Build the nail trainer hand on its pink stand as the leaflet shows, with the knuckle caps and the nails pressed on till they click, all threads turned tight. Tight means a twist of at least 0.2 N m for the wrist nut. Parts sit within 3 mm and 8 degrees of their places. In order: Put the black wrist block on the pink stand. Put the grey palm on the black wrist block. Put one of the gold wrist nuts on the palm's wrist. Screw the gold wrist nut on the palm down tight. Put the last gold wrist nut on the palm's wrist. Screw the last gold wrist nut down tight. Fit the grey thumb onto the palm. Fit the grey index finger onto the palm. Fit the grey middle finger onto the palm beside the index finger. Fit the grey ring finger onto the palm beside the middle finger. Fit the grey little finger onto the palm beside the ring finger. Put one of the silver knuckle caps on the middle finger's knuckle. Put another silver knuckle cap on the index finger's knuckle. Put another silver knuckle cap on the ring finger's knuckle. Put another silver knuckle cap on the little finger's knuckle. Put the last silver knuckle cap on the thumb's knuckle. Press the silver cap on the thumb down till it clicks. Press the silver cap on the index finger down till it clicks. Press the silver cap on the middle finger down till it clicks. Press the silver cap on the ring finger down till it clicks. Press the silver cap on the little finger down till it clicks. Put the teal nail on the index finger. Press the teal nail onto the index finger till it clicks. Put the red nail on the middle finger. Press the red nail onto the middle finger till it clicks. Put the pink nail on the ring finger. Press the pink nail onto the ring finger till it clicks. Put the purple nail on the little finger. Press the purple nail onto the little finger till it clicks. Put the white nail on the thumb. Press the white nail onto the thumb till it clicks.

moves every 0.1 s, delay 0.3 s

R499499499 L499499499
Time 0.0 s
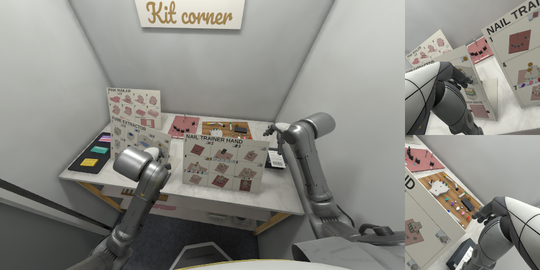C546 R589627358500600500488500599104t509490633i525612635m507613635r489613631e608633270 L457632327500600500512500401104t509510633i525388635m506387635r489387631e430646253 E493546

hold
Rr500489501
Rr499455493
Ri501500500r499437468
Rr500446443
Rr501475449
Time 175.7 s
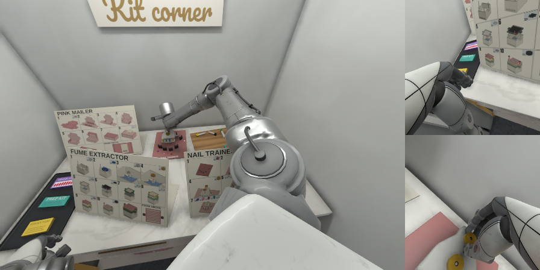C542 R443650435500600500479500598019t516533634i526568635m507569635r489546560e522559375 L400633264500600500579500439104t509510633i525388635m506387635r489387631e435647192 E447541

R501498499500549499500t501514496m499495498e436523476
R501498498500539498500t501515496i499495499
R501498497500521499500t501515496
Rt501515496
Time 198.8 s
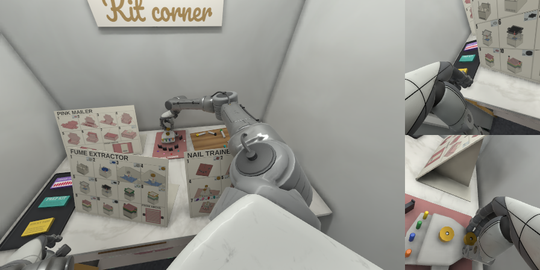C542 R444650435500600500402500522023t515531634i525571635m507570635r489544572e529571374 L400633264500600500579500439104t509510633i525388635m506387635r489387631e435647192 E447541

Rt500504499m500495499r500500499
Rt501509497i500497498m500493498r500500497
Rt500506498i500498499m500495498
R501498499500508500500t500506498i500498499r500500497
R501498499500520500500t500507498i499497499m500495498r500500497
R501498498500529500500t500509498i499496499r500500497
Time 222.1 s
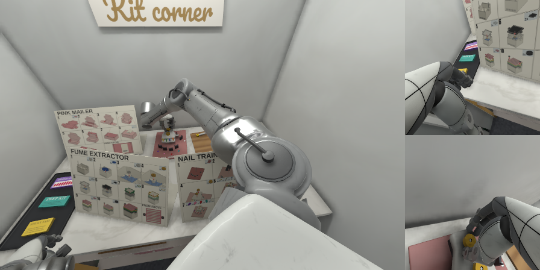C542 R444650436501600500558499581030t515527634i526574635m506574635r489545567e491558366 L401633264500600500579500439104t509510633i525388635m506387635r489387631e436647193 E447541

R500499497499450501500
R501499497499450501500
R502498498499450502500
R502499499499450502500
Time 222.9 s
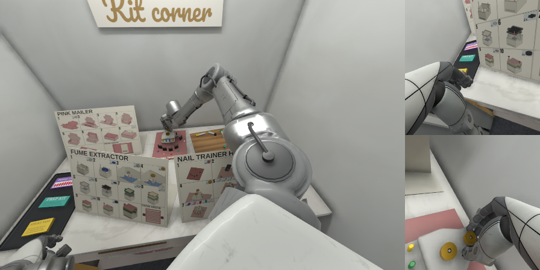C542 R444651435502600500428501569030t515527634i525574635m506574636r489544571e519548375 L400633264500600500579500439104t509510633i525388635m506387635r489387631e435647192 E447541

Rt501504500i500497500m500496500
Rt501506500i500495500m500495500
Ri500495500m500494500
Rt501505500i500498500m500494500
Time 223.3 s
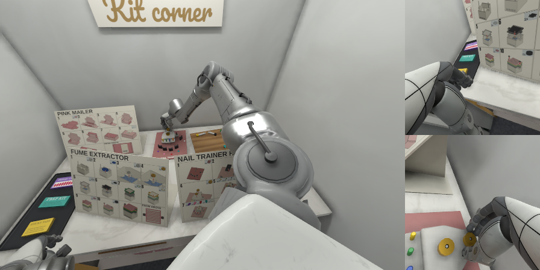C542 R444650435501600500420500560030t515527634i526574635m506574636r489544571e517545374 L401634264500600500579500439104t509510633i525388635m506387635r489387631e435647192 E447541

Rt501504500i500501500m500499500
Rt501512496i499493498m500494497r500500499
Rt502523491i498487496m500489494r500500497
Rt502523491i498486496m500488494
R500499497500508500500t502525490i498486495m500487494r500500497
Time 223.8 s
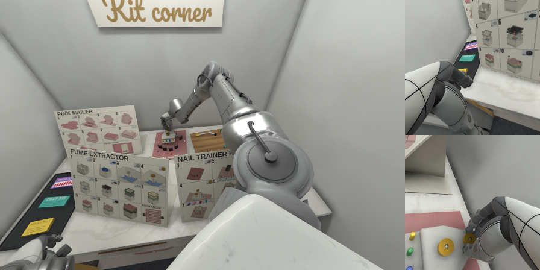C542 R444650435500600500420500560021t516533635i526571636m506569636r489544571e516545374 L401634264500600500579500439104t509510633i525388635m506387635r489387631e435647192 E447541

R500499497500524500500t502526490r500500497
R501498498500537500500t503529488i497485495m499486494r500500497
R500498498501543500500t503532486i497483494m499484493r500500497
R499498498501545500500t504535484i497481494m499482492r500501497
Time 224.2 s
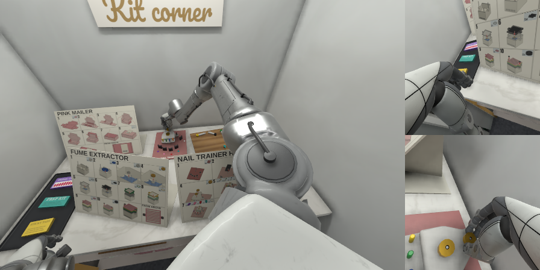C542 R444651435500600500426501567017t516535634i526568635m507568635r489544568e518546375 L401634264500600500579500439104t509510633i525388635m506387635r489387631e435647192 E447541

R499498499501546500500t504535483i497481493r500501497e469507495
R500498498501541499500t504535483i496482493r500501497
R500498498501525499500t504536483m499484492
Rt504535483r500501498
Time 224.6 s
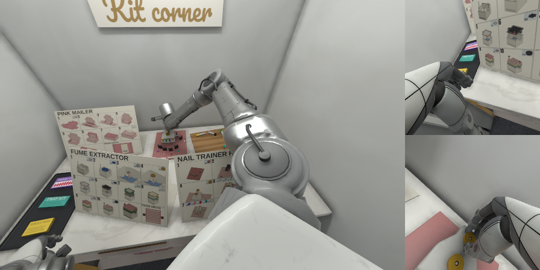C542 R443650435500600500478500598016t516535634i527568635m506567635r489544564e519552375 L400633264500600500579500439104t509510633i525388635m506387635r489387631e435647192 E447541

Rt504535483
Rt504535484m500484493r500501499
R501498499500505499500t504535484i496481493
R501498500500517500500t504535484
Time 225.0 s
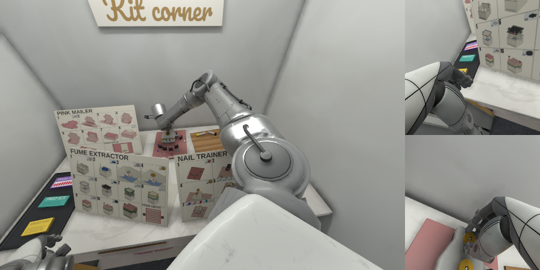C542 R443650435500600500508500600015t516536633i526568635m505566634r489545561e512553374 L401633264500600500579500439104t509510633i525388635m506387635r489387631e435647193 E447541

R500498499500524500500t504535484m501485493
R500498499500517500500t504535483
Rt504536483
Rt504536483
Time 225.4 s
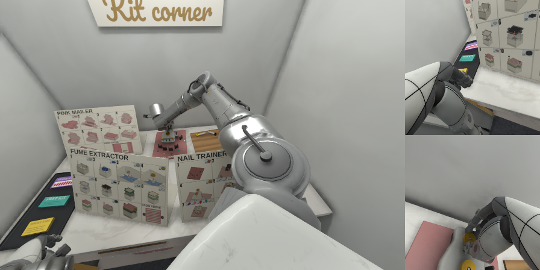C542 R444650435500600500522500598016t516535634i526568635m505566634r489546560e509554373 L401633264500600500579500439104t509510633i525388635m506387635r489387631e435647193 E447541

Rt504536483
R499498499500505500500t504536483m499486494
R499498499500517500500t504536483
R499498499500524500500t504536483e471512490
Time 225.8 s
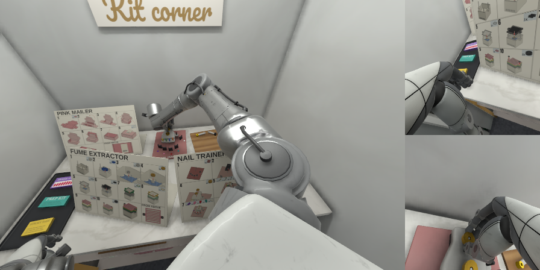C542 R444650435500600500531500595016t516535634i526568635m507566634r489546560e505555372 L401633264500600500579500439104t509510633i525388635m506387635r489387631e435647193 E447541

R498498499500517500500t504536483
Rt504536483m498486493
R499498499501502500500t504536483
R499498500t504536483
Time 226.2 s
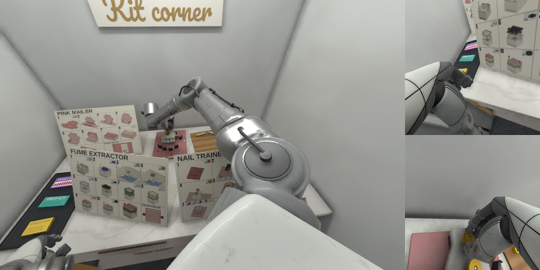C542 R444650435500600500551500586016t516535634i526568635m508566635r489546560e500558371 L400633264500600500579500439104t509510633i525388635m506387635r489387631e435647193 E447541

Rt504536483i496480492m500490495
R498498501500505500500t503536483m501492496
R498498501500517500500t503536483
R498498501500524500500t503536483
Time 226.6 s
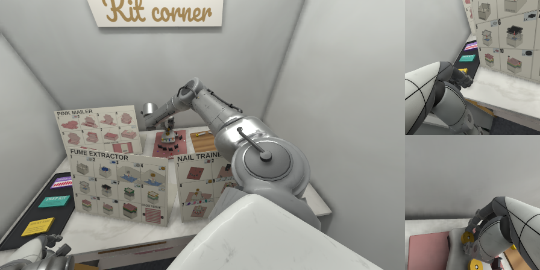C542 R444650435500600500553500584014t516535634i526569635m505562633r489546560e498558370 L400633264500600500579500439104t509510633i525388635m506387635r489387631e435647193 E447541

R498498501501517500500t503536483
R498498501501507500500t503536483
Rt503536483i497479492m499491496
Rt503536483
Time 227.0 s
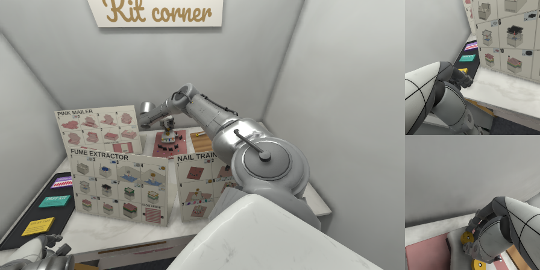C541 R444650435501600499571500571015t516535634i526569635m507563633r489546560e492562367 L400633264500600500579500439104t509510633i525388635m506387635r489387631e435647193 E447541

R499498501501503501500t503536483
R499498502501508501500t503536483m500493497
R498498502500513500500t503536483m500494497
R498498502500516500500t503536483
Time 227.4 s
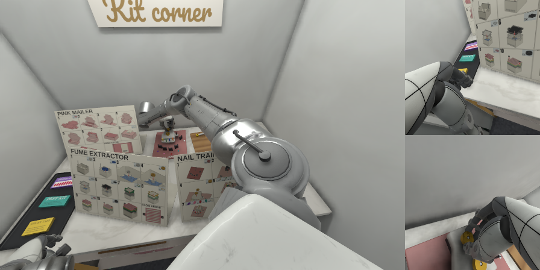C541 R444650435501600500572500569014t516535634i527569635m506562633r489546560e490564366 L400633264500600500579500439104t509510633i525388635m506387635r489387631e435647193 E447541

R499498502501516500500t504536483i496481493m500489494
R500498501502512501500t504536483e461530466
Rt504536483
Rt504536483
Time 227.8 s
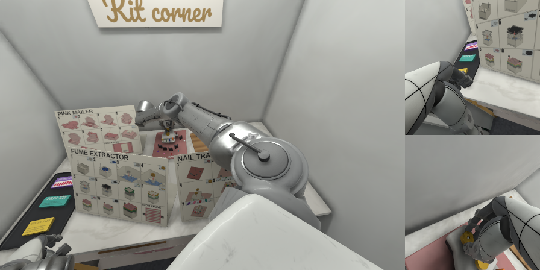C541 R443650435501600499583500556015t516535634i527569635m506563633r489546560e483569362 L400633265500600500579500439104t509510633i525388635m506387635r489387631e435647194 E447541

Rt504536483m500486493
Rt503532487i496483494m500487494
Rt501516495i498492498m500494498
Rt500500499i500501500m500500501
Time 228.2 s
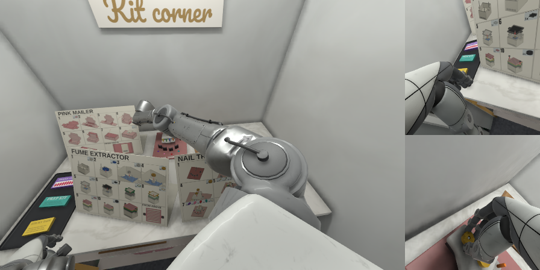C541 R443650435500600500587500549015t516535634i528569635m506564634r489546560e474577354 L400634264500600500579500439104t509510633i525388635m506387635r489387631e435647193 E447541

Rt500499500m500501500
Ri500501500m500501500
Ri500501500m500501499
Rt500500499i500503500m500501499
Rt499496499i500506500m501506500r500499502
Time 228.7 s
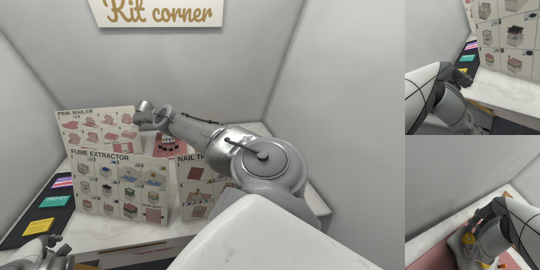C542 R443650435500600500587500549020t515532634i528569635m506566634r489546560e474576353 L401634264500600500579500439104t509510633i525388635m506387635r489387631e435647193 E447541

Rt499494500i499505500m501508501r500499505
Rt499495500i498502500m501509501r500499506
Rt500498501m500504501r500499506
R502491496500500500500t500501500m500500501r500499505e503492507
